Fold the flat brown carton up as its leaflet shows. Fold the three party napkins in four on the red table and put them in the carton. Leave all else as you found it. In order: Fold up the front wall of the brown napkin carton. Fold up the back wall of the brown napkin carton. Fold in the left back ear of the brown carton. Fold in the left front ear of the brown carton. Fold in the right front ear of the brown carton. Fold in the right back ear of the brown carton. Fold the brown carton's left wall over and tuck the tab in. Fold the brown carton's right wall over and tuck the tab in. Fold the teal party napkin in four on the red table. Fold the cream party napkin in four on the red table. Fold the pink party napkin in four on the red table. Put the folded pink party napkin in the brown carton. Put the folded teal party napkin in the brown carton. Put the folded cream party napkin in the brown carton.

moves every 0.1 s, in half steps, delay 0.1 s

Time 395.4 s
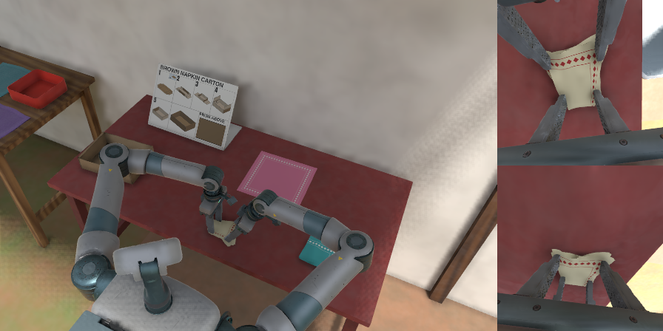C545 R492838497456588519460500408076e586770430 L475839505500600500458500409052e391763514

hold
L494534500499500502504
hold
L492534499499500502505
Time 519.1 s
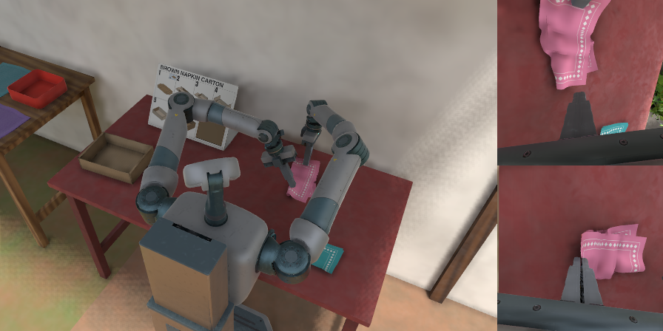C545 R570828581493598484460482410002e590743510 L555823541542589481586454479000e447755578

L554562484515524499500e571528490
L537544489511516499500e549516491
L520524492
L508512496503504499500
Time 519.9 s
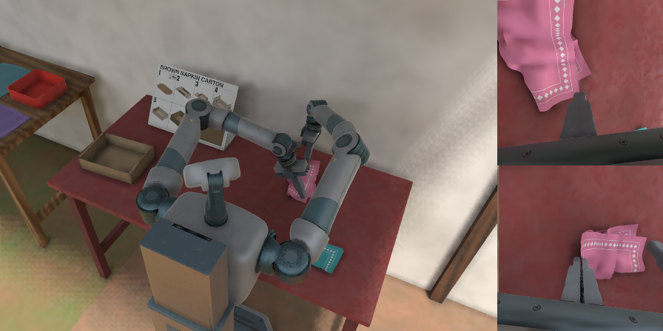C545 R570828581493598484460482410002e590743510 L564833539540590482582456464000e457759576

L503510497
L505516497
L507518498
L507520498
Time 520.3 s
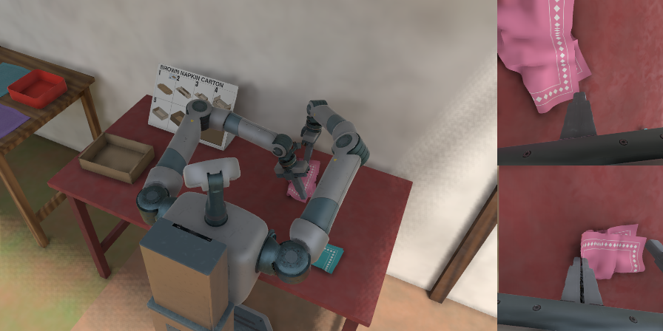C545 R570828581493598484460482410002e590743510 L565835538540590482582456464000e458761576

L507518498
hold
L501508498
hold
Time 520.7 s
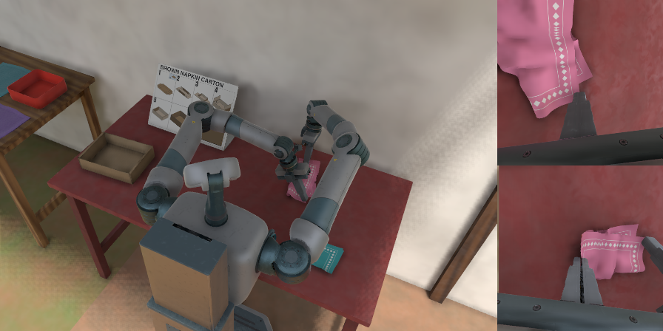C545 R570828581493598484460482410002e590743510 L566837538540590482582456464000e459762576

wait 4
L498500499
hold
hold
L498502499
L498506499
L499508497
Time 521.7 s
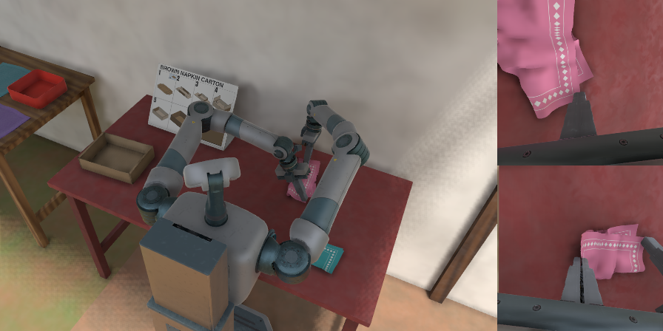C545 R570828581493598484460482410002e590743510 L566837539540590482582456464000e459762576

L499510497
L499508497
L499508497
L498508499
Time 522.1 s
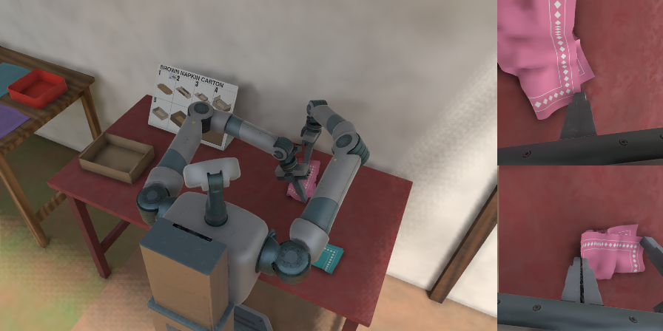C545 R570828581493598484460482410002e590743510 L566838539540590482582456464000e459763576

hold
hold
L499506497
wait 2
L503506499
L507506498501496503500
L511506497
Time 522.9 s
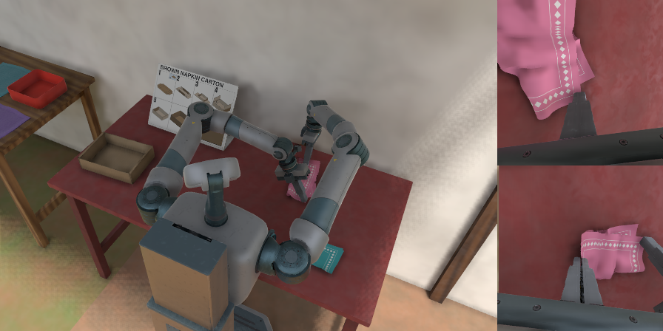C545 R570828581493598484460482410002e590743510 L566838539541590482582456464000e459763576

L516504497500494500500
L518504497500494500500
L518504497500494500500
L516504497500494500500
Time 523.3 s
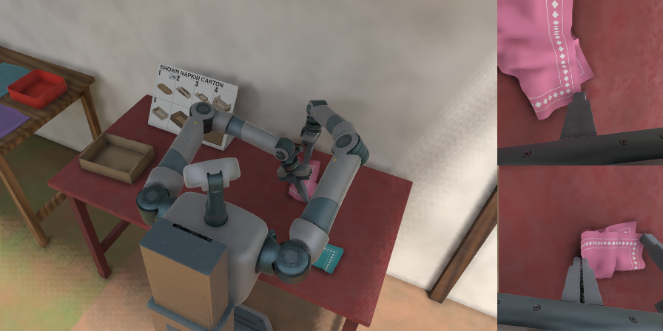C545 R570828581493598484460482410002e590743510 L568838538541590484583456466000e462763575

L516504495500494500500
L516504495500494500500
L516504497500492500500
L513504498
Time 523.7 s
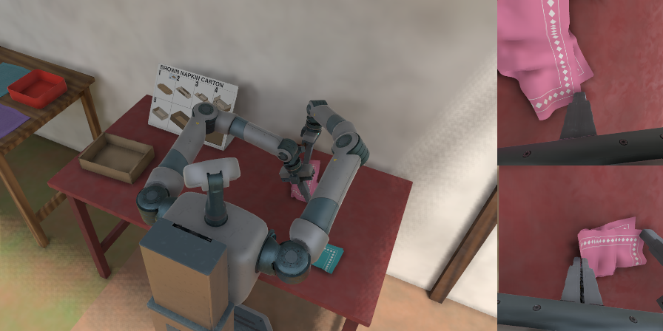C545 R570828581493598484460482410002e590743510 L571838538541590485584456469000e464763574

hold
hold
hold
hold
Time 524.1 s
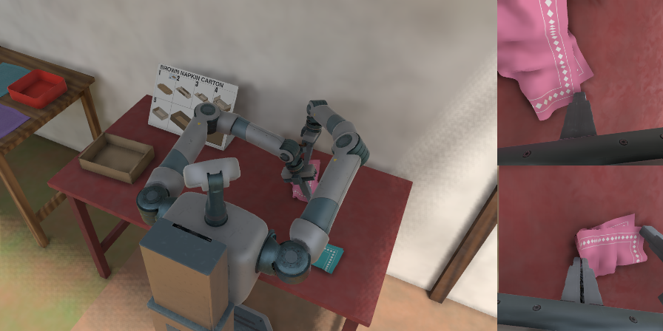C545 R570828581493598484460482410002e590743510 L572838538541590486585456471000e465762574

L501496498
R501502498 L501486498
R513502498500504500500 L501474498
R526502498503508499500 L499464497500500500510
R541502497503514499500 L496466494501500503507
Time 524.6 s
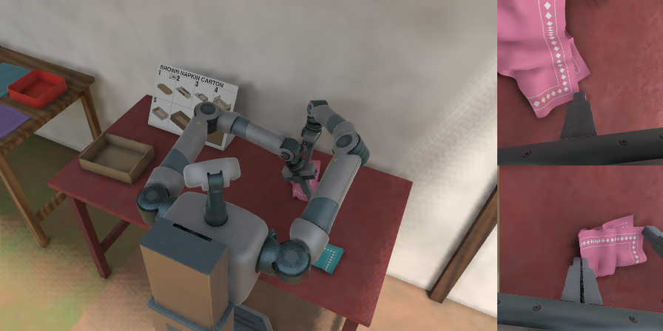C545 R571828581492598484459482411002e590743510 L572836538541590486585456471000e465761574

R547504497503518499500 L492472491501500504506
R547504497503520499500 L489474488501500509500
R542504493503520499500e527514488 L487476487501502511506
R536502493503522499500e525512487 L487478487500502513500
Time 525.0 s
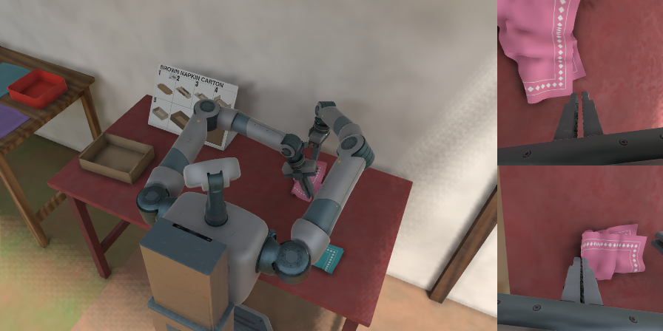C545 R578828581492599486450484415002e594744508 L571831537539591486586459471015e466758573

R532500492503522499500 L489482490500502513505
R530500491503522499500 L491488495502500513500
R528500490501522498500 L495494496504500514504
R527500488501522498500 L497500497504498514500
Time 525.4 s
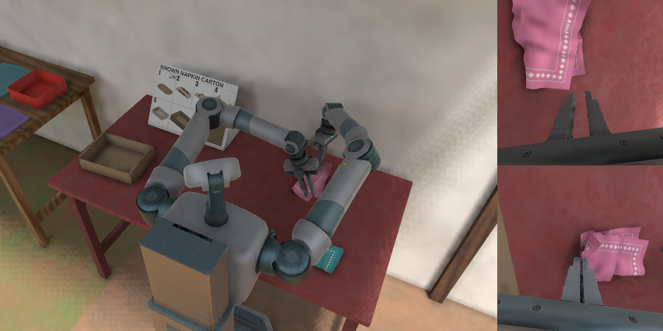C545 R584828580491599489439485422002e600744504 L570828536531594487589467470024e469753571

R528500486501522498500 L497502497504498512500
R528500484501522498500 L498502499
R528502484500522500500 L498502499503500505500
R529500482500522500500 L498502499
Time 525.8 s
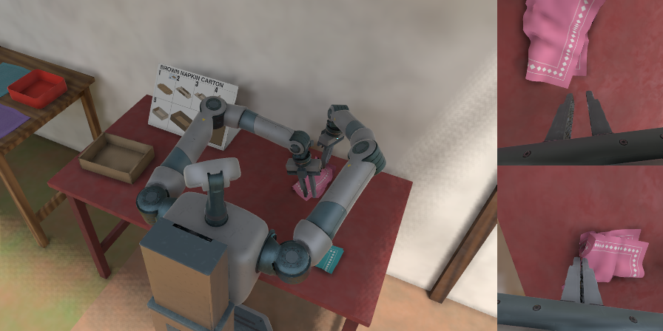C545 R589828578490599490429486431002e603743501 L570828536526596489591472470024e472752570

R529502482500522500500
R532500479500522500500e526506479
R535500476500522500500e533512475
R537500470500522500500e537512470
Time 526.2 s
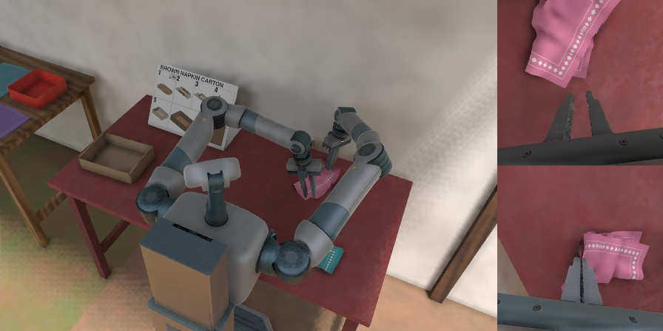C545 R594828575489599491422486439002e606743499 L570828536525596489591473470024e473752569

R541502465500522500500
R534502467500518500500
R528500473500514500500
hold
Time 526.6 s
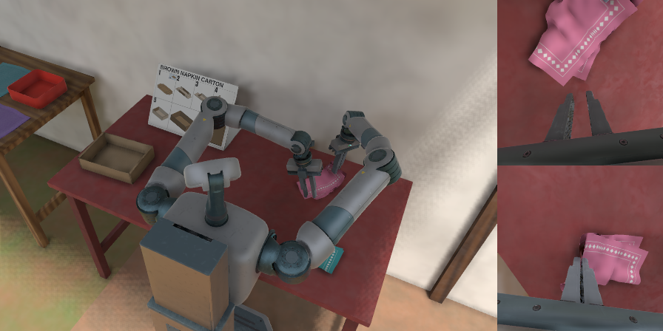C545 R601828570487599493415485449002e614743491 L570828536525596489591473470024e473752569

R507500492
hold
hold
hold
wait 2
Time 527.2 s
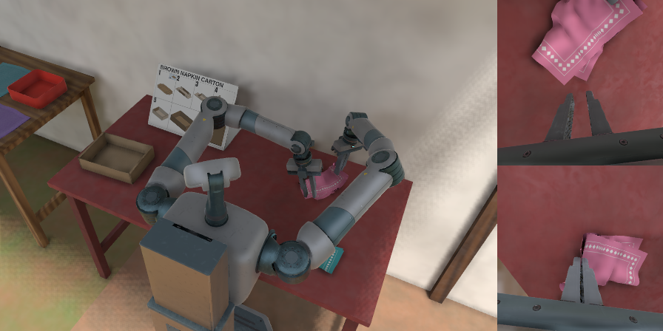C545 R602828569487599493414485450002e615743490 L570828536525596489591473470024e473752569

R494500500
hold
hold
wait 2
L499508502503500505504
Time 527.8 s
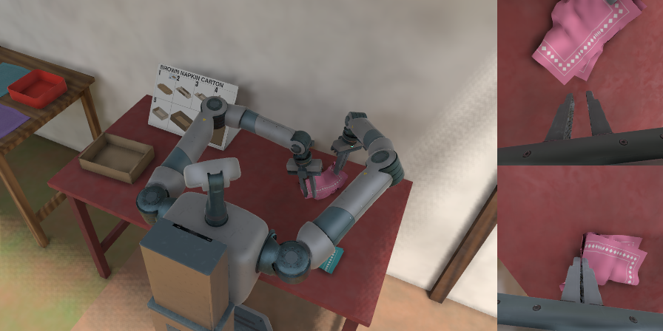C545 R602828569487599493414485450002e614743491 L570828536525596489591473470024e473752569

L503514505507502511510
L506524508509504518500e553494473
L510528509511504525506
L510532514514504528500
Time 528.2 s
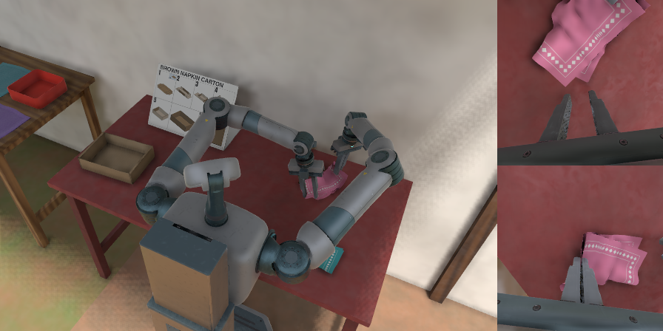C545 R601828569487599493415485450002e614743491 L571830537519598492592480468040e479751566

L510532514514504528503
L506528513513504523500
L506520508509502518500
L501512504
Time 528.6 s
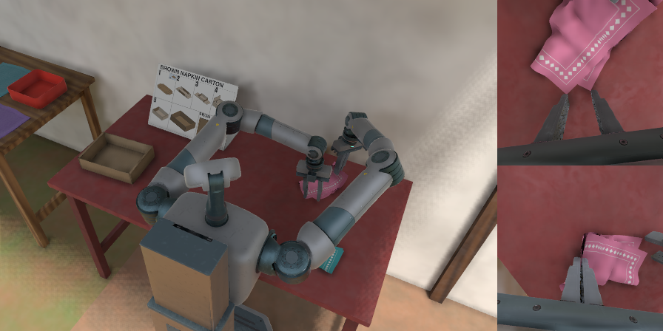C545 R602828569487599493415485450002e614743491 L572835539505600498594495465043e488751561

L499506502503500505500
hold
hold
hold
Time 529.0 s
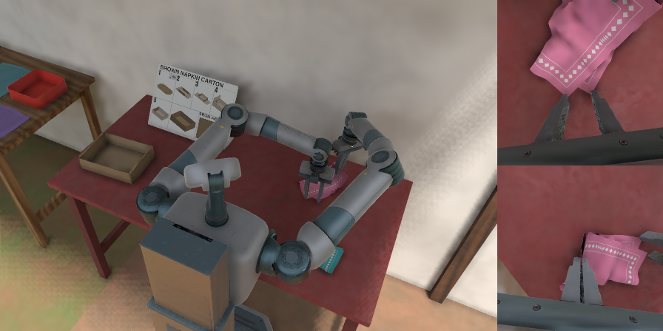C545 R601828569487599493415485450002e614743491 L573836540500600500594500465043e492752559

L501500503
L502502507
L502506507
L499512504
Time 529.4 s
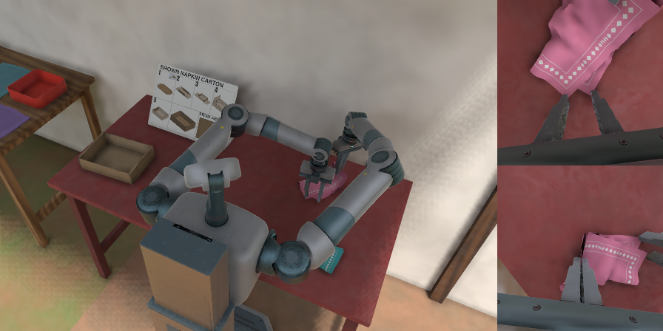C545 R602828569487599493415485450002e614743491 L573836540500600500594500465043e492752559

L498514499
L495516496
hold
hold
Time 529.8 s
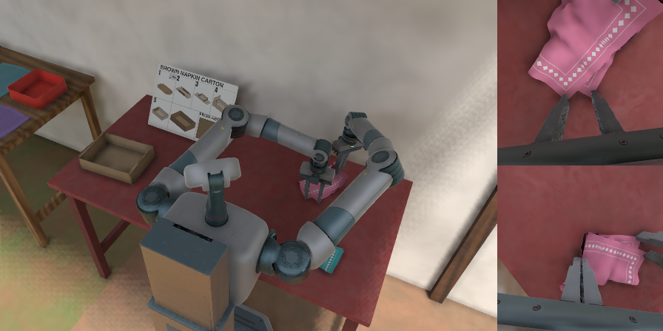C545 R602828569487599493415485450002e614743491 L573838540500600500594500465043e492754559

hold
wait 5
L496504499
L496508499
L496512499
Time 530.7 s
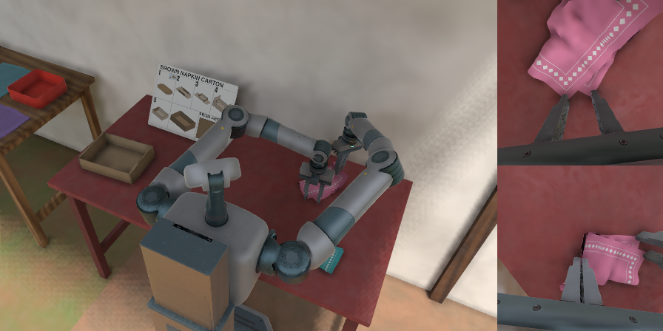C545 R602828569487599493415485450002e614743491 L573839540500600500594500465043e492754559

L498514499
L498514499
L498512499
L498508499
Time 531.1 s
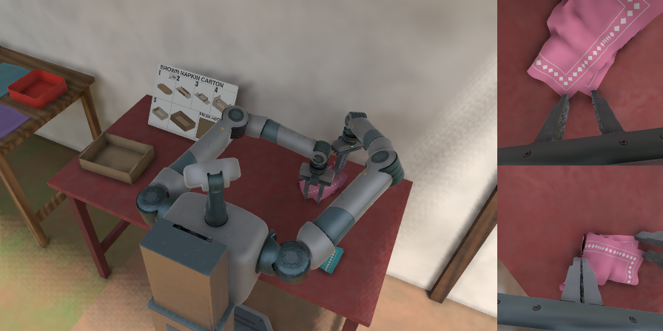C545 R601828569487599493415485450002e614743491 L573839540500600500594500465043e492754559

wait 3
L498508499500500500493
L496506499
L494506498500500500490
hold
L493506496500500500490
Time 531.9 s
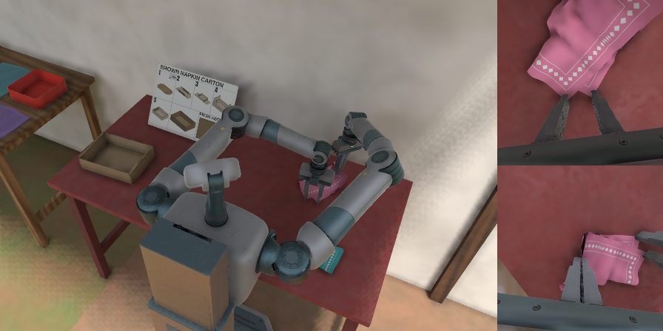C545 R602828569487599493415485450002e614743491 L573839540500600500594500465043e492754559

hold
L493506496500500500493
hold
hold
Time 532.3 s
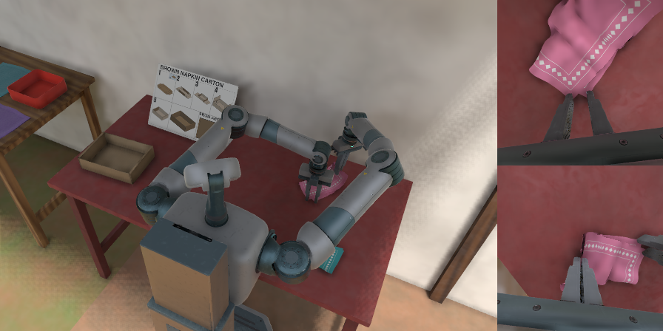C545 R602828569487599493415485450002e614743491 L572839540500600501594500465026e492754559

hold
L494508498498500499493
hold
R498500499 L494506498500500500496
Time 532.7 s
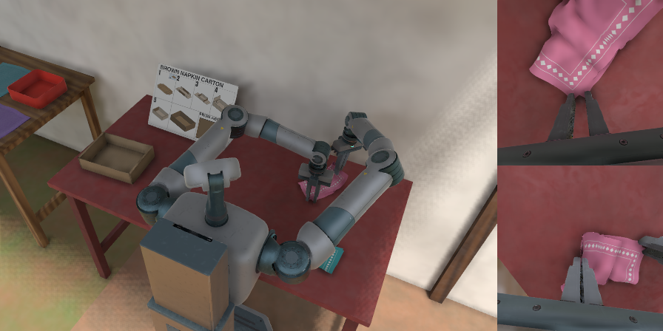C545 R602828569487599493415485450002e614743491 L572839540500600500594500465019e491754560

L493506496500500500500
L493506496500500500497
L493506496
L493508496
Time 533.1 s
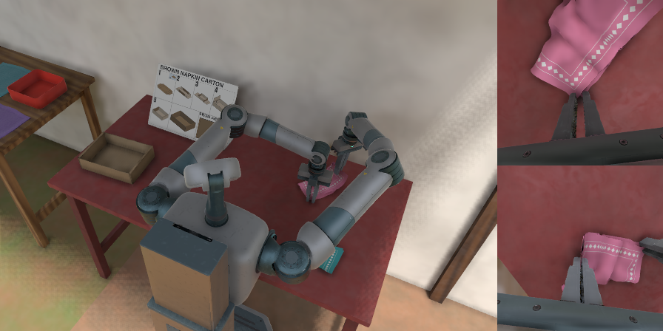C545 R602828569487599493415485450002e614743491 L572839539500600501594500465012e491754560

hold
hold
hold
L496498499
L496486499
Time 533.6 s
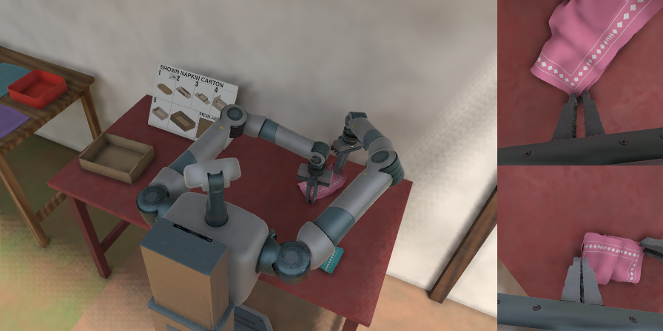C545 R602828569487599493415485450002e614743491 L571839539500600501593500465012e491754560

L496466499
L494448498
R497500497501502498500 L483444494
L467448491500502500503
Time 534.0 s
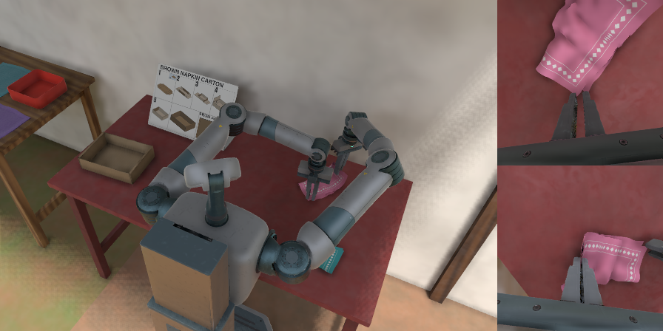C545 R602828569487599493414485450002e614743491 L571833539500600500593500464012e489750560

L446448491
R498500499500500500500 L430444489e442454521
L419442490498502499500e431450524
L412444492
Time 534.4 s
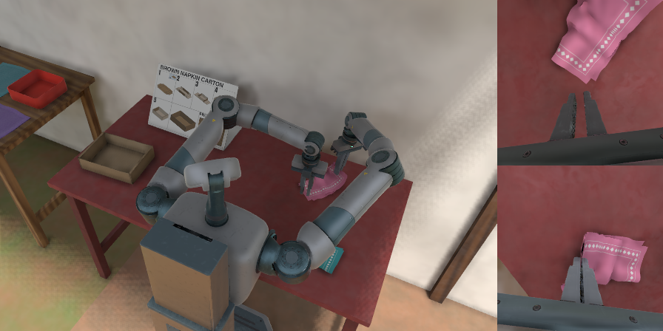C545 R602828569488599493414486451002e614743491 L561824538501600501593500464015e481743563

L411450496497502501500
L409456501499502502503
L408460505499504502500
R496500499 L405462508
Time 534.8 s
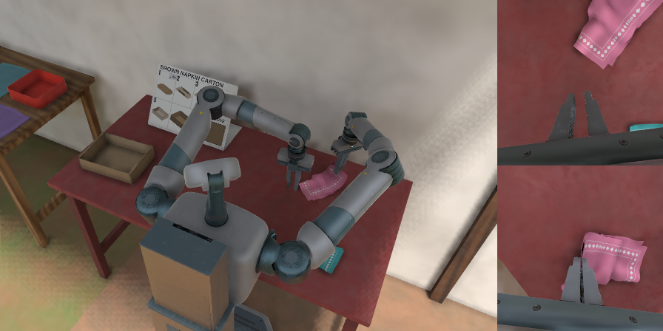C545 R602828569487599493414486451002e614743491 L547816538501600500593500462018e468737567

R495492496501502498500 L401464513
R491484495501504496500 L398466517499502502500e403476519
R488474492502508494500 L397470519e400480515
R485470489504510495500 L396474520499502502504e396484514
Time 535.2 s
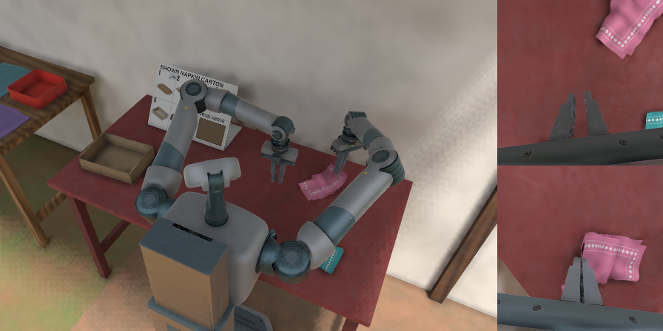C545 R601826569489599494413487452002e614741490 L531810540500600500592500461018e452733570

R481468487505510491500 L398476523e397492512
R479472487506508489500 L399480525500502500500e396498510
R477474488506508489500 L400482528e394502507
R477478488506508489500e494474492 L401486531499502502500e396504503
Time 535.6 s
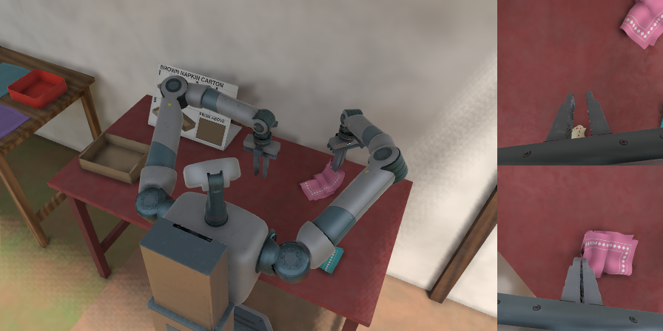C545 R598821567494600497410493457002e614735487 L515806545501600500592499460022e434732572

R476482490506508487500e494476494 L403488531499502502500
R478486491506506487500 L403490531
R478490491504504487500 L403490533
R478492489505502485500 L402490535500500500503
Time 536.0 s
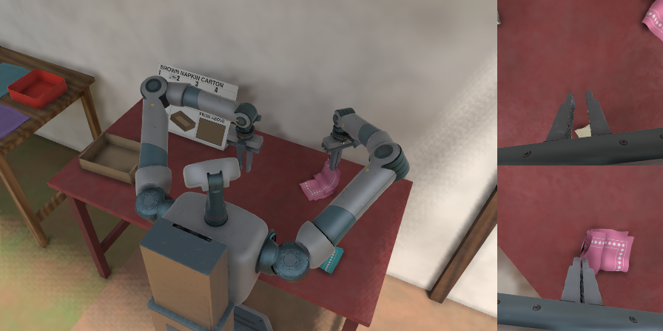C545 R594818566501600500408501460002e613730485 L499804550500600499591500459022e417733572

R478494491507502485500 L403490537
R480494489507500485500e490482499 L403492539
R480496489507500485500e494492500 L403494539
R482496490507500485500e496496501 L407496539
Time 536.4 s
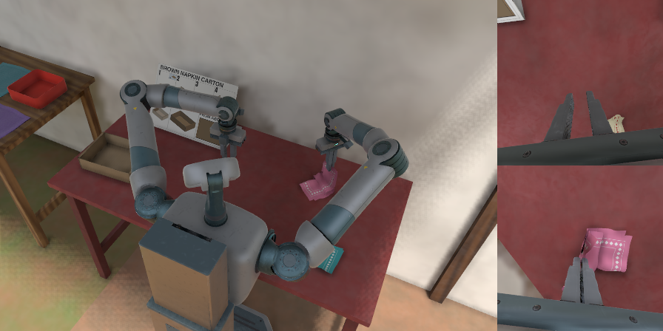C545 R591817564509599504409510460002e612727484 L483802557501600499591499459025e399737569

R484500491506500487500 L421498535
R487500494503500491500 L439500526501500503500
R493500496502500494500 L463500515
hold
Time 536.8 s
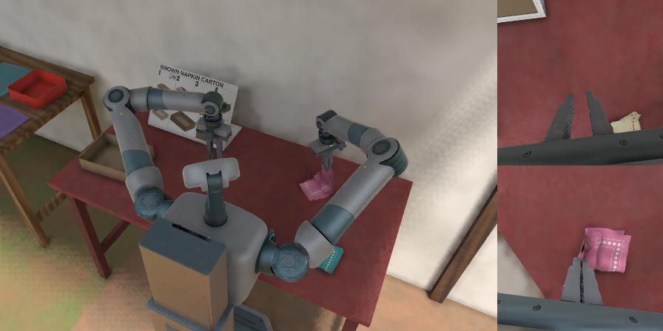C545 R589817564515599506410517461002e611725484 L472802562500600499591499459025e387741566

hold
hold
L501502498
hold
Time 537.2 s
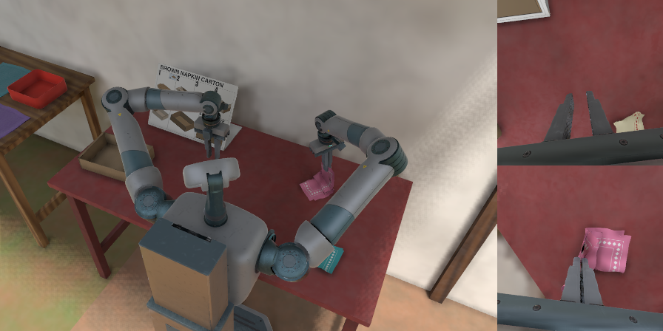C545 R589817563516599506410517461002e610725484 L471802562500600500591500459025e387741566

hold
hold
R503502497 L503502497
hold
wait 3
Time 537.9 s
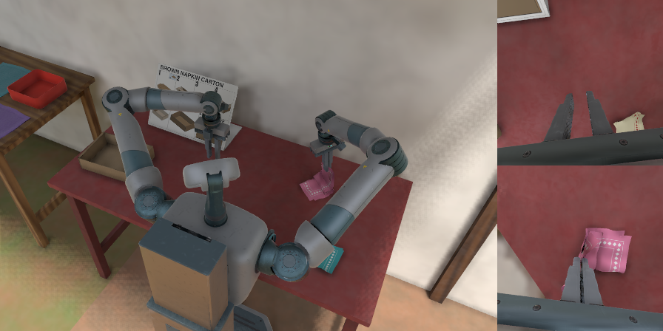C545 R589817563516599506410517461002e611725484 L472802562500600500591500459025e387741566

R494502494502500494500
R486502491505500491500
R478504489508500484500
R473506487509500480500e479486512
R472508484509500478500e482496517
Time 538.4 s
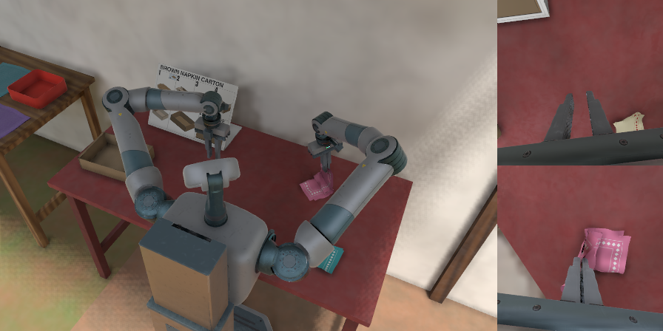C545 R587817562521597509411523461002e608723485 L472802562500600500591500459025e387741566

R472510484510500476500e479496520
R471512486510500476500
R471514486510500476500
R471516486510500476500
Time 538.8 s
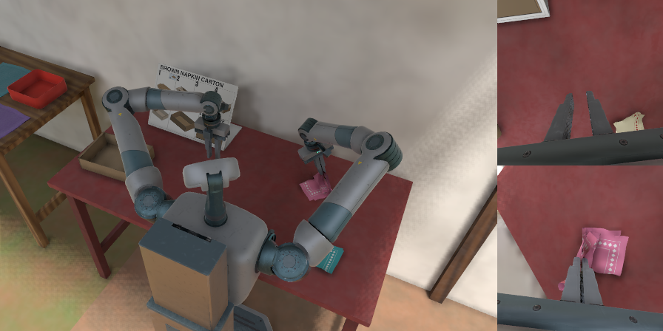C545 R582819560534593514415537463002e604721488 L472802562500600500591500459025e387741566

R473520485512500477500
R475522485512500477500e463504536
R477524486512500477500e470520539
R477526488510500476500e467524544
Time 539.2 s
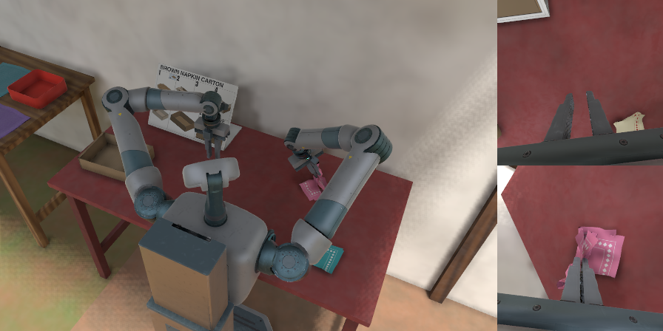C545 R578822558546586520421550466002e597721494 L472802562500600500591500459025e387741566

R480528489509500478500
R482524492509500480500
R488520492507500485500
hold
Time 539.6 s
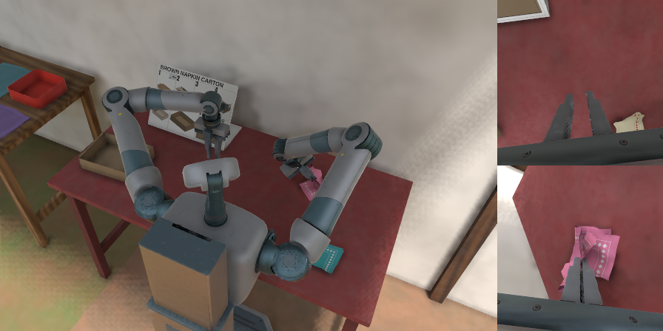C545 R574826557557579524428562469002e591724500 L472802562500600500591500459025e387741566

R497508495501500496500
hold
hold
hold
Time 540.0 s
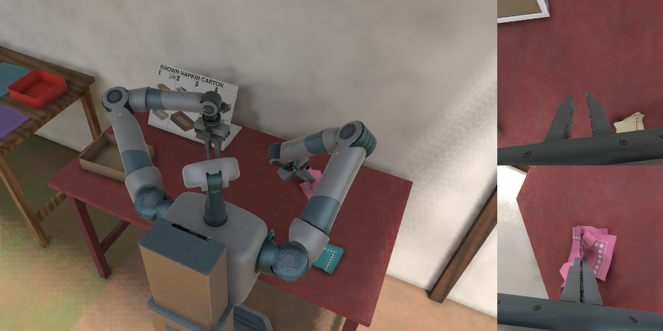C545 R574827557559577525429564469002e590724502 L472802562500600500591500459025e387741566

hold
R499504496501500498500
R496508492504500495500
R492514491504500493500
R490516491505500491500
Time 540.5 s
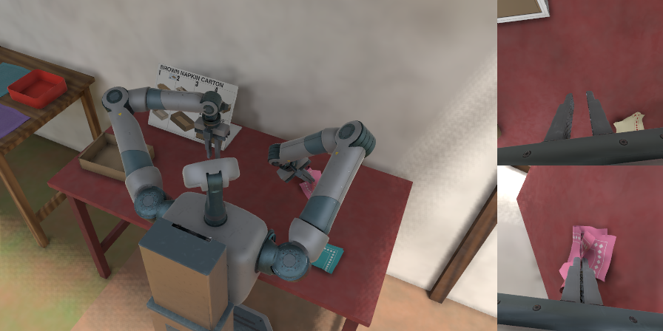C545 R573828556560576526430565470002e588725503 L472802562500600500591500459025e387741566

R490518491504500489500
R493518489504500489500
R493520489506500489500
R495518490506500489500e484526522
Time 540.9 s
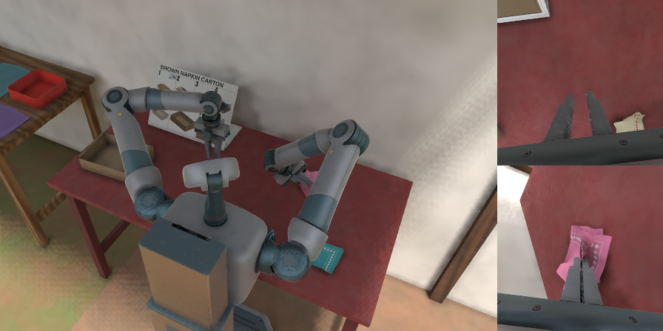C545 R572830555564572527434570471002e584727506 L472802562500600500591500459025e387741566

R494516492505500491500e496532520
R496512494503500492500e504532514
Re506522508
hold
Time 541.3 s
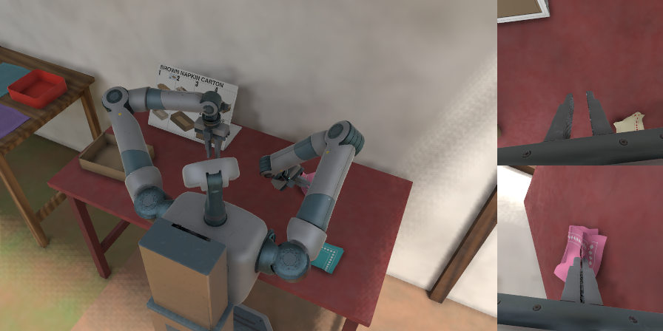C545 R571832554567568529438573473002e583730509 L472802562500600500591500459025e387741566

hold
hold
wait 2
R501500498500500500512
R501498496
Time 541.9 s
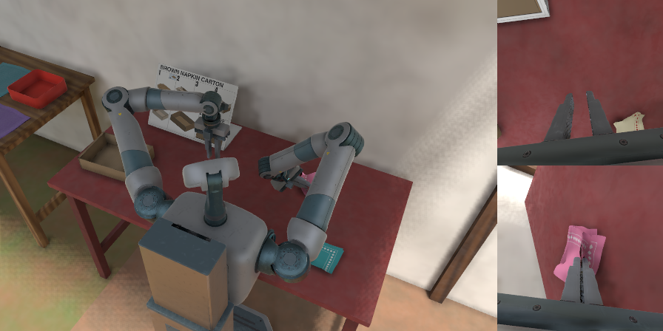C545 R571833554568567529438574473002e583732509 L472802562500600500591500459025e387741566

R499498496
R497498495
R495498496
R489496494
